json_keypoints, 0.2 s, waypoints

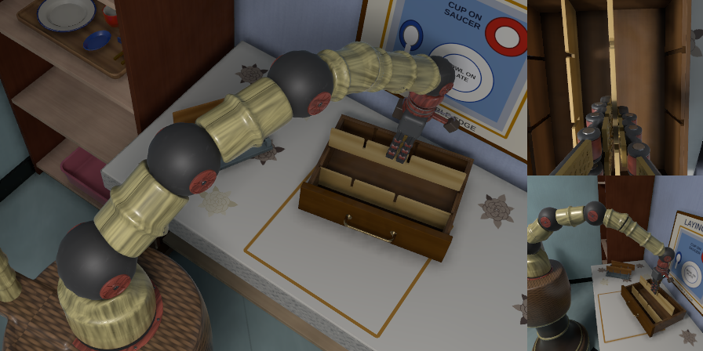R 729 -313 146, 1 10 -99, 100 7 2, 4. Base. Camera -355 -478 1471, 53 25 -81, 46 -88 3
{"arm": {"points": [727.5, -324.7, 265.4, 716.7, -313.6, 145.8, 740.7, -311.9, 146.2]}, "base": [0.0, 0.0, 0.000]}

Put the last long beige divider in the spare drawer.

{"arm": {"points": [730.0, -327.8, 264.0, 720.7, -315.5, 144.6, 740.6, -314.1, 144.8]}, "base": [0.0, -0.1, 0.000]}
